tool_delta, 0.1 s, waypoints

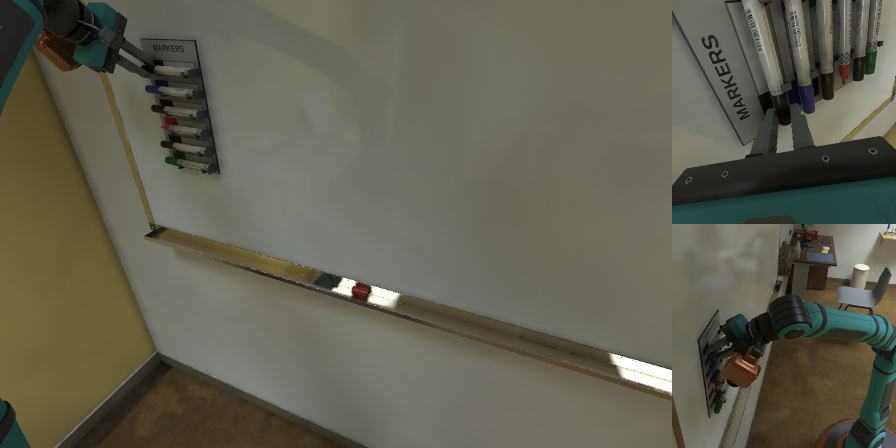R -413 80 785, 31 57 76, -23 82 -53, 17. Camera 1432, 0 52 86, 100 -1 0

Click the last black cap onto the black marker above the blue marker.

R499500500500501501483
